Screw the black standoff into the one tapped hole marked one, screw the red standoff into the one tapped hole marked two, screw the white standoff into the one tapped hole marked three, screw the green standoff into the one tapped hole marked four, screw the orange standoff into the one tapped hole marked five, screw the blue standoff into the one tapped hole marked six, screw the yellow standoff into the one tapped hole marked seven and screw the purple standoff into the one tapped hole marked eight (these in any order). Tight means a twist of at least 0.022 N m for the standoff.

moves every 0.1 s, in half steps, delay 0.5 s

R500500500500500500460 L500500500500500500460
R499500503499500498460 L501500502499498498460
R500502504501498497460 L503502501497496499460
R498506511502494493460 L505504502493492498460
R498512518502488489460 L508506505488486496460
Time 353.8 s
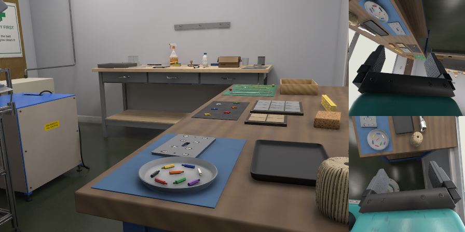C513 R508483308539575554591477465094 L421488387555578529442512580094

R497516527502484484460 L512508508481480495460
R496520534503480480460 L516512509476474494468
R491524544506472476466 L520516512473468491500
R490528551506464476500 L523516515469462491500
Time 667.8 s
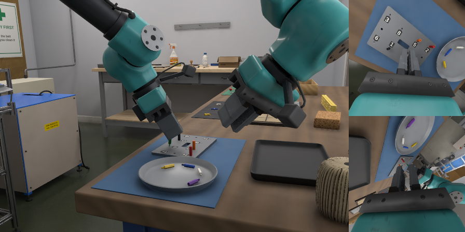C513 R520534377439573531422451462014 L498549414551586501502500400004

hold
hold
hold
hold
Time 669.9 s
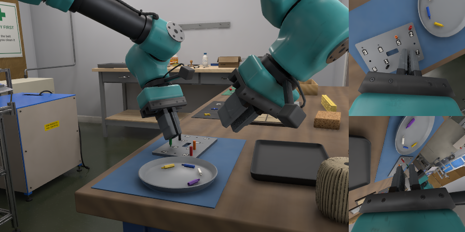C513 R520534377439573531422451462014 L496549412528585456416500446004

hold
hold
L500504500
L500508500500500500510
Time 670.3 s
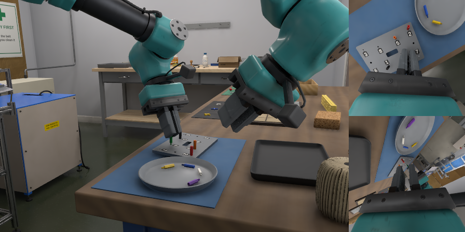C513 R520534377439573531422451462014 L496548412526586457414500448004

L500506500500500500508
hold
hold
L500500500500498500500
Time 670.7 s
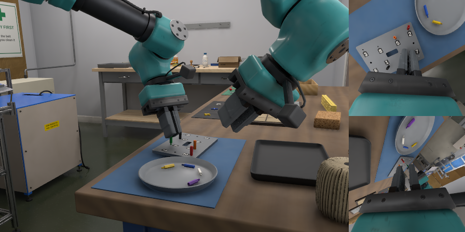C513 R520534377439573531422451462014 L496548412526586457414500448004

L503500501500484500500
L503500503501464502500
L504500505504436505500
L505500507507418508500
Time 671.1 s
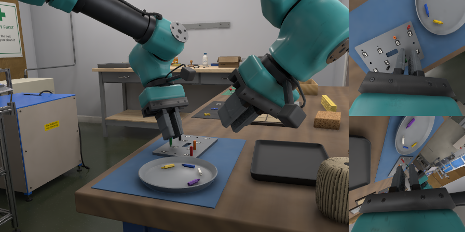C513 R520534377439573531422451462014 L496549412526586457414500448012

L501502508509424513500
L498504507509436518500
L498504505508442521500
L496504506507442523500
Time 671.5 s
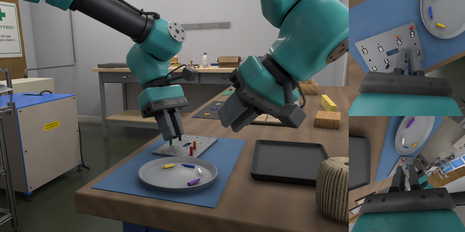C513 R520534377439573531422451462014 L497549412531586461422500437012

L498504505503440525500
L497504503501440525500
L494506502497434527500
L494504500493420531500
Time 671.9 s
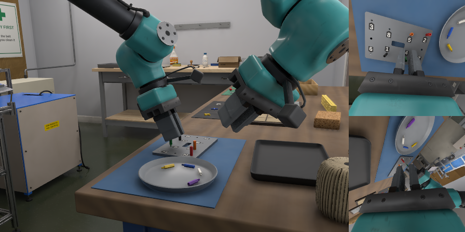C513 R520534377439573531422451462014 L497550414538592486468499405012

L492504501487410528500
L494504500488406520500
L497502499491404510500
L499500498495404504500
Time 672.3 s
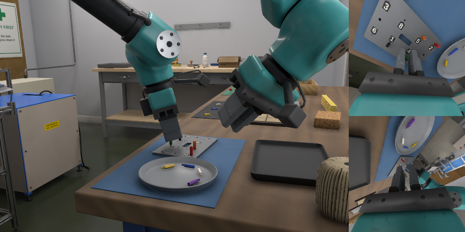C513 R520534377439573531422451462014 L496551415523597502512500401012

L500500500500404500500
L500500500500406500500
L500500500500404500500
L500500500500406500500
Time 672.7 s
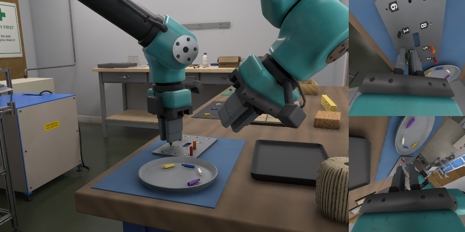C513 R520534377439573531422451462014 L495551415502600502569500428012

L500500500500404500500
L500500500500404500500
L500500500502406499500
L500500500502404499500
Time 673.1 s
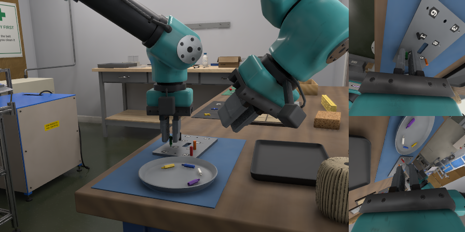C513 R520534377439573531422451462014 L495552415500600501599500483012

L500500500500404500500
L500500500500406500500
L500500500500416500500
L500500500500438500500
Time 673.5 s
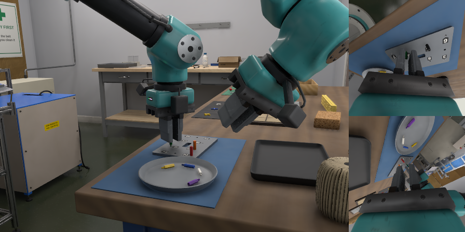C513 R520534377439573531422451462014 L495551415500600500585500553012

L500500500500460500500
L500500500500482500500
hold
hold
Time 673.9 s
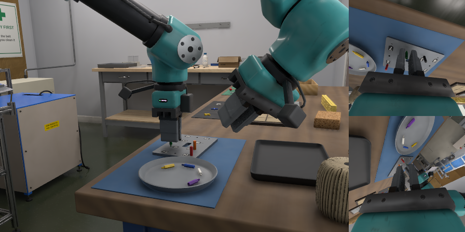C513 R520534377439573531422451462014 L495552415500600501519499598012

hold
hold
hold
L500500500500504500496
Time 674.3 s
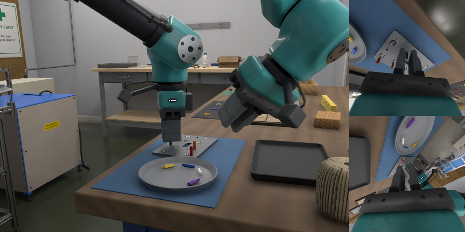C513 R520534377439573531422451462014 L495551415500600500486500599012

L500500500500520500500
L500500500500542500497
L500500500500570500500
L500500500500592500500
L500500500500602500500
L500500500500606500497
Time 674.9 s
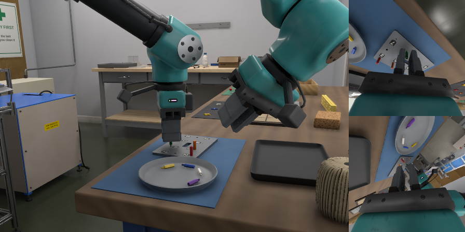C513 R520534377439573531422451462014 L495551415500600500488500599008

L500500500500606500500
L500500500500604500500
L501500502500604500504
L501500502498604501500
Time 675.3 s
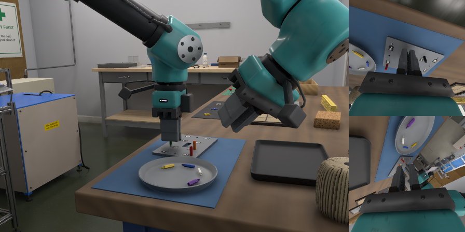C513 R520534377439573531422451462014 L495551415500600501536500593005

L500500500498606501500
L500500500500606500500
L500500500500604500500
L500500500500604500500
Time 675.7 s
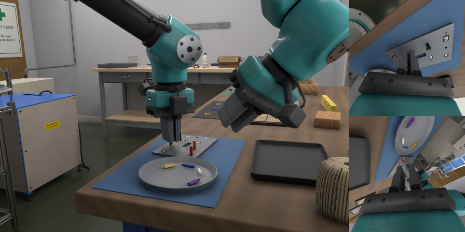C513 R520534377439573531422451462014 L495552414500600501592500539004

L500500500500604500500
L500500500500606500500
L500500500500604500500
L502500499500604500500
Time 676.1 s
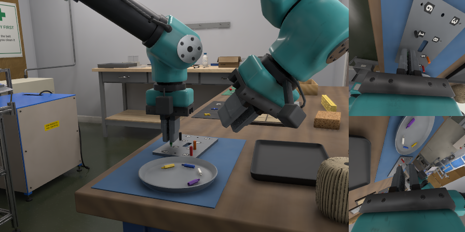C513 R520534377439573531422451462014 L495552415500600500592500461004

L502500499500606500500
L500500500500606500500
L500500500500604500500
L500500500500604500500
